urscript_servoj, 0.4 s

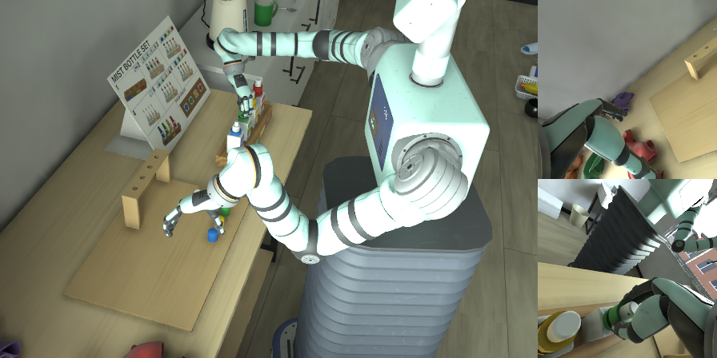R joints 20 63 -16 75 144 -126 -67, 361 -443 934, 0 0 -100, -40 92 0, 22, tips 13 22 104, 20 57 105, 5 56 105. L joints 38 -10 16 125 61 -165 62, 455 214 1104, 0 0 -100, -100 0 0, 81, tips 13 10 103, 18 -89 104, 3 -89 105. Torso joints 345. Base. Camera 390 990 1926, -7 -75 -66, -100 2 7
servoj([0.3557, 1.1019, -0.2786, 1.3125, 2.5146, -2.2023, -1.1631]) # right
rq_move(186) # right
set_thumb([0.013, 0.022, 0.104]) # right
set_index([0.020, 0.057, 0.105]) # right
set_middle([0.005, 0.056, 0.105]) # right
servoj([0.6709, -0.1766, 0.2863, 2.1820, 1.0609, -2.8850, 1.0766]) # left
rq_move(0) # left
set_thumb([0.013, 0.010, 0.103]) # left
set_index([0.018, -0.089, 0.104]) # left
set_middle([0.003, -0.089, 0.105]) # left
set_torso([0.345])
set_base([0.000, 0.000, 0.0000])

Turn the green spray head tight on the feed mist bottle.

servoj([0.0393, 1.0991, -0.0022, 1.5451, 2.2020, -1.6312, -0.8178]) # right
rq_move(235) # right
set_thumb([0.016, 0.046, 0.095]) # right
set_index([0.018, 0.043, 0.101]) # right
set_middle([0.004, 0.043, 0.100]) # right
servoj([0.6674, -0.1723, 0.2829, 2.1808, 1.0608, -2.8789, 1.0765]) # left
